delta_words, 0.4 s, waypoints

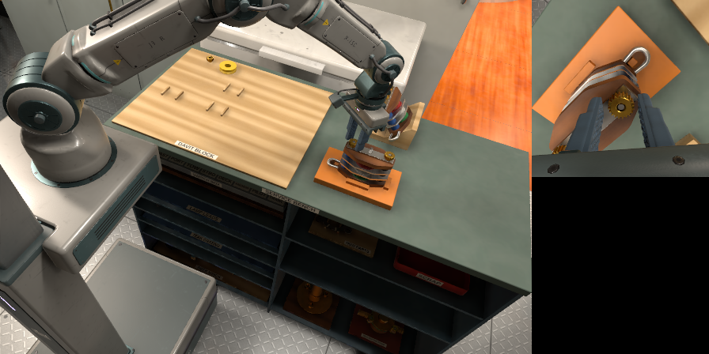R 271 655 694, 0 100 0, -42 0 91, 33. Base. Camera 1585, 6 76 65, 100 -7 0

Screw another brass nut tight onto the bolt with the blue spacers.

R left 1 down 1 away 1 ccw 52
